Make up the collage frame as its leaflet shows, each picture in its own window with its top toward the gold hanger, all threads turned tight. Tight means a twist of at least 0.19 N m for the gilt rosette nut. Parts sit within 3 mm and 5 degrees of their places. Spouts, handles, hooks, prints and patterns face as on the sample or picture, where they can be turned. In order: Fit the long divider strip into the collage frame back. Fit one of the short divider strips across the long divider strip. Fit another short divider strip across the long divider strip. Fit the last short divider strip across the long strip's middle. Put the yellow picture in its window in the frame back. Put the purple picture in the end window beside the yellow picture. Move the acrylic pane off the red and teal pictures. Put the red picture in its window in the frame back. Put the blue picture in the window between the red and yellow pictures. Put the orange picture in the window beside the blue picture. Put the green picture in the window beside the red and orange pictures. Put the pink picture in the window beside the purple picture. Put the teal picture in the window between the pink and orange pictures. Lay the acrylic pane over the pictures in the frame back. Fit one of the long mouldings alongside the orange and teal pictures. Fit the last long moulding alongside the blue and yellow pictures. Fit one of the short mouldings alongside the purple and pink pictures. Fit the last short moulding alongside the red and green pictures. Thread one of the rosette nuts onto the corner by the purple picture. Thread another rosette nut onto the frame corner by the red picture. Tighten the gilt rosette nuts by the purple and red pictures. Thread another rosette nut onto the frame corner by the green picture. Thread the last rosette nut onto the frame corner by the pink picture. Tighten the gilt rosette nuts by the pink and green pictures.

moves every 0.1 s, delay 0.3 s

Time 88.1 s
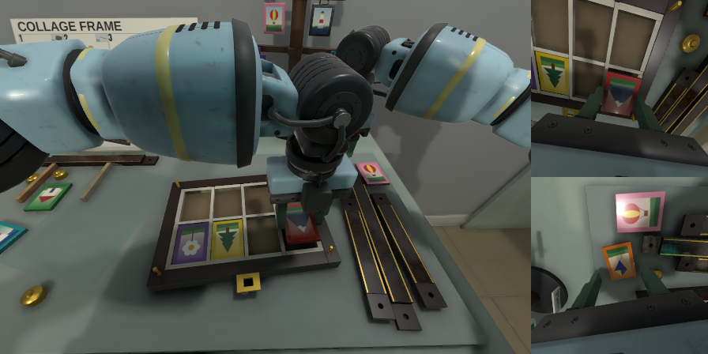C544 R541577350500600500526500404067e595532297 L515579302499600500599501514054e441519284

hold
hold
hold
hold
hold
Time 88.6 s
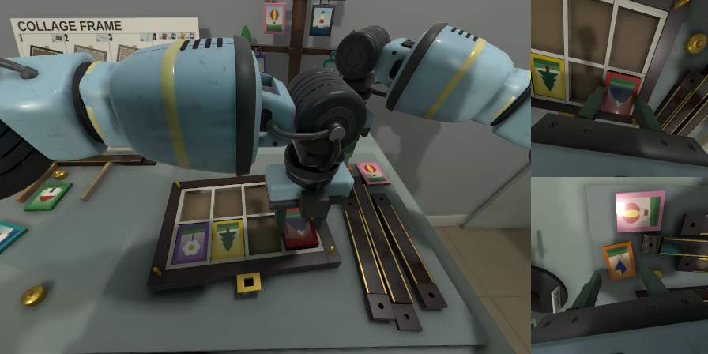C544 R541577350500600500526500404067e595532297 L515580302500600500599500514054e441519284

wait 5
L500501499
L500503499
L499504500
L499504500
L500503500
hold
hold
